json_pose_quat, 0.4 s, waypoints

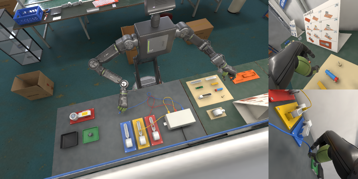R 456 -404 92, 32 -55 -78, 95 12 30, 1, tips 16 35 125, 16 58 126, 7 45 63, -10 42 56, -21 41 51. L 452 493 161, 28 17 -95, -47 -83 -29, 16, tips 15 -25 124, 15 -69 125, 6 -43 74, -10 -40 66, -21 -39 60. Base. Camera 823 -314 1043, -49 6 -87, 24 97 -7
{"right": {"position": [0.456, -0.404, 0.092], "rotation": [0.322, 0.657, 0.675, -0.090], "gripper": 0.001, "thumb": [0.016, 0.035, 0.125], "index": [0.016, 0.058, 0.126], "middle": [0.007, 0.045, 0.063], "ring": [-0.010, 0.042, 0.056], "little": [-0.021, 0.041, 0.051]}, "left": {"position": [0.452, 0.493, 0.161], "rotation": [0.120, -0.950, 0.264, -0.113], "gripper": 0.016, "thumb": [0.015, -0.025, 0.124], "index": [0.015, -0.069, 0.125], "middle": [0.006, -0.043, 0.074], "ring": [-0.010, -0.040, 0.066], "little": [-0.021, -0.039, 0.060]}, "base": [0.000, 0.000, 0.000]}

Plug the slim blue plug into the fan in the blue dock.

{"right": {"position": [0.484, -0.399, 0.113], "rotation": [0.268, 0.793, 0.546, 0.022], "gripper": 0.000, "thumb": [0.017, 0.044, 0.122], "index": [0.017, 0.047, 0.123], "middle": [0.007, 0.044, 0.063], "ring": [-0.010, 0.042, 0.057], "little": [-0.022, 0.042, 0.051]}, "left": {"rotation": [0.119, -0.950, 0.264, -0.113], "thumb": [0.015, -0.024, 0.124], "index": [0.015, -0.068, 0.125], "little": [-0.022, -0.039, 0.059]}}
